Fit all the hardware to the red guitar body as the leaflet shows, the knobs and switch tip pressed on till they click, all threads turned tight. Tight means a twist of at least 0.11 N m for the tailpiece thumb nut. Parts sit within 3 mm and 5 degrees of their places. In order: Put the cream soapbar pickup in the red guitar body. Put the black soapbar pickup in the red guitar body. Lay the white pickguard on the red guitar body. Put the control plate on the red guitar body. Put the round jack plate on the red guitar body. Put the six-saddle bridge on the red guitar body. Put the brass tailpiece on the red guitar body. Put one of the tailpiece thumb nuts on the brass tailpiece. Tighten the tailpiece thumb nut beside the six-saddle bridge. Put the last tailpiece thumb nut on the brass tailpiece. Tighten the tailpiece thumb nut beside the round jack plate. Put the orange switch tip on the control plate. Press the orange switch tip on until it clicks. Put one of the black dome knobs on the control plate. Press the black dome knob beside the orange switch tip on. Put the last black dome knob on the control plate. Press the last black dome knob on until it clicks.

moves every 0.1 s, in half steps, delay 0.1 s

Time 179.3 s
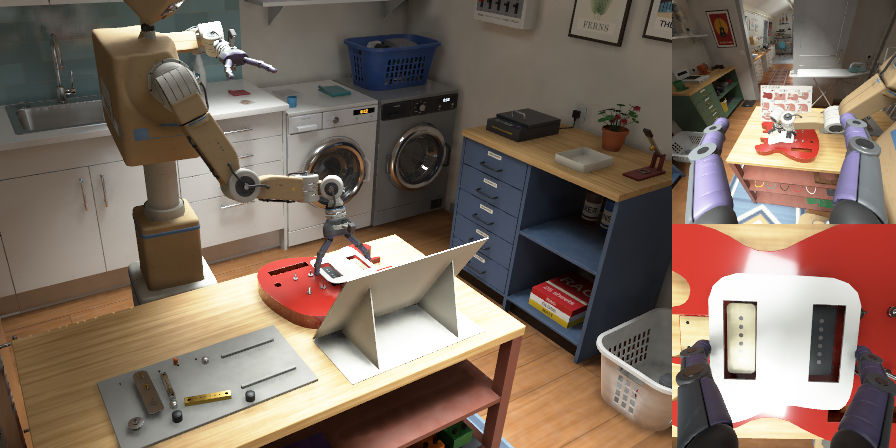C527 R511723634516595472414500449126t500412638i500587638e439657633 L440602713560521423421500439126t500575646i500426647e381600822

R501508504
R499508502
hold
hold
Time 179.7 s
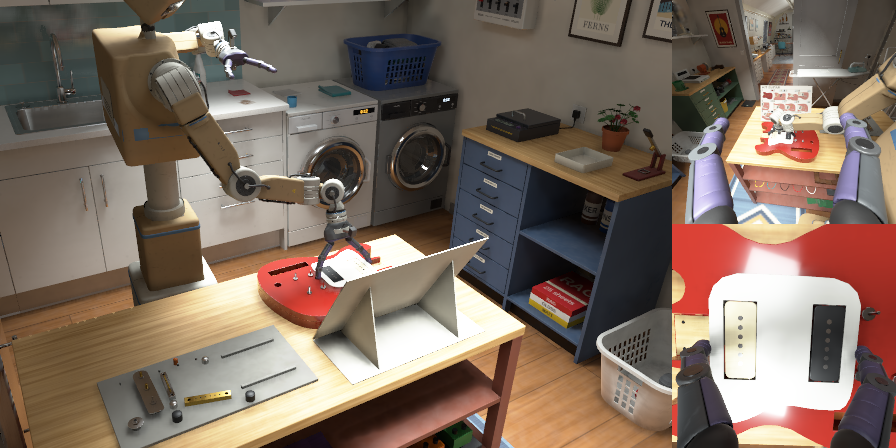C527 R512726634516595473414500448126t500412638i500587638e439657634 L440602713560521423421500439126t500575646i500426647e381600822

R501500502
hold
Rt500504502i500494503
Rt500501501i500498501
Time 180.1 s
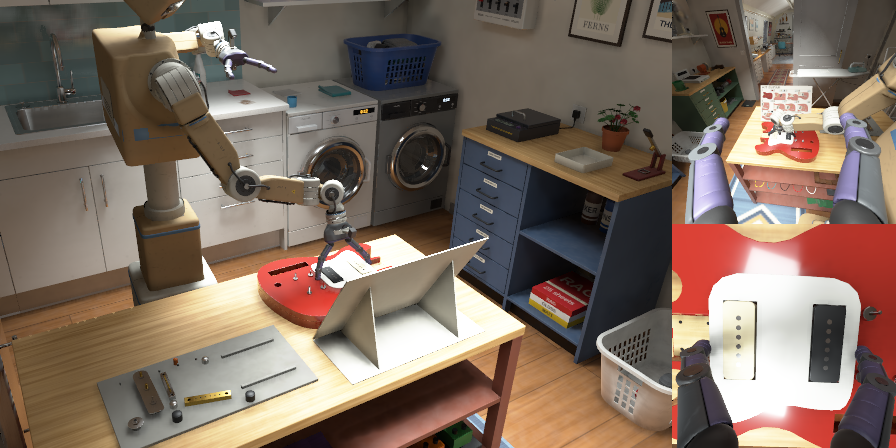C527 R512726634516595473414500448126t500412638i500588638e439657634 L440602713560521423421500439126t500575646i500426647e381600822

Rt500499499i500501499
Rt500497497i500503497
Rt500495496i500505497
Rt500493495i500507496
Rt500496496i500505497
